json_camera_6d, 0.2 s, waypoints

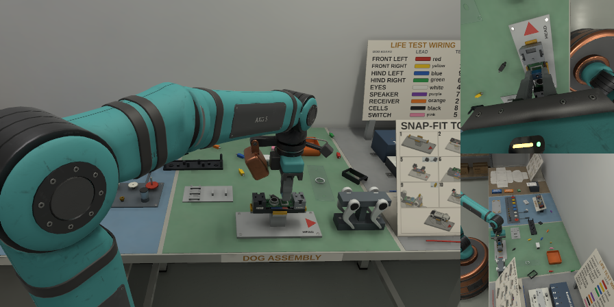R 141 100 868, -1 88 48, 3 48 -87, 19. Camera 616, 0 -87 -48
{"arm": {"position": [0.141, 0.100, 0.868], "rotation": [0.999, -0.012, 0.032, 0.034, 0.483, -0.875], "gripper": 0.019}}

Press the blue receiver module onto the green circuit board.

{"arm": {"position": [0.140, 0.114, 0.876], "rotation": [1.000, -0.009, 0.024, 0.025, 0.484, -0.874], "gripper": 0.009}}
